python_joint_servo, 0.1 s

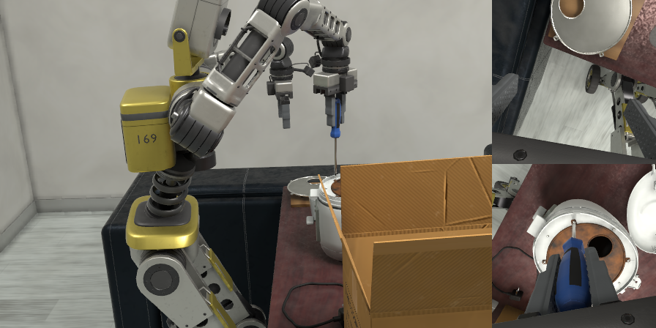R joints 142 -3 -127 89 -30 68 110, 380 38 329, -3 -1 -100, 76 65 -3, 24. L joints 132 98 -120 128 93 -103 31, 287 390 241, 0 0 -100, 0 -100 0, 110. Torso joints 396. Base. Camera 97 -1621 817, 3 94 -33, 100 -6 -7
right.servo_j([2.474, -0.056, -2.215, 1.555, -0.516, 1.191, 1.914])
right.gripper.move(0.024)
left.servo_j([2.310, 1.718, -2.097, 2.230, 1.620, -1.795, 0.547])
left.gripper.move(0.110)
torso.move(0.396)
base.move(0.000, 0.000, 0.000)

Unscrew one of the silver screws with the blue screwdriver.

right.servo_j([2.507, -0.077, -2.255, 1.565, -0.467, 1.160, 2.237])
right.gripper.move(0.000)
left.servo_j([2.310, 1.716, -2.098, 2.231, 1.620, -1.794, 0.549])
